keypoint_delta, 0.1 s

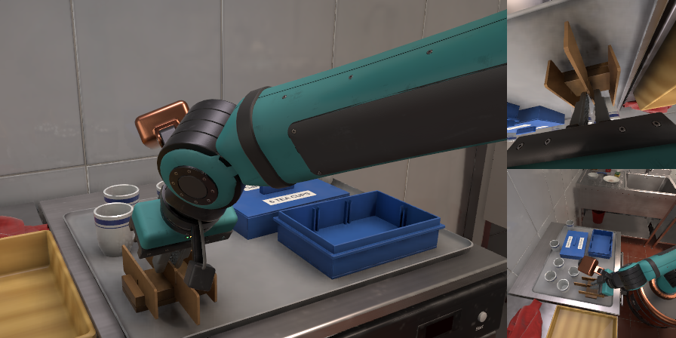R -106 311 586, -31 79 53, -87 0 -50, 11. Camera 1211, 0 30 95, 100 -2 0

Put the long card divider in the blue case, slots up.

R500500500489500493509500505
